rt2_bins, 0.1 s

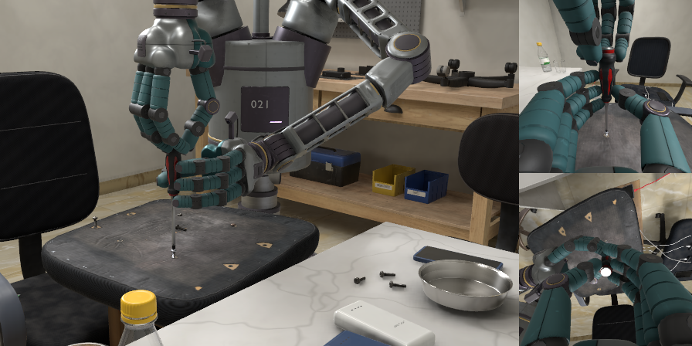R 845 -237 220, 0 -1 -100, 51 -86 1, 18, tips 0 -23 231, 37 6 232, 0 24 235, -37 17 234. L 828 -239 127, 75 -67 -1, -67 -75 0, 19, tips 0 27 232, 37 -25 234, 0 -20 235, -37 -14 234. Camera 2074 -177 461, -97 8 -25, 8 100 1

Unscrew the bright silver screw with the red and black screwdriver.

0 126 129 128 128 128 170 251 128 128 128 128 128 128 128 128 128 128 128 128 128 128 128 128 128 128 251 128 128 128 128 128 128 128 128 128 128 128 128
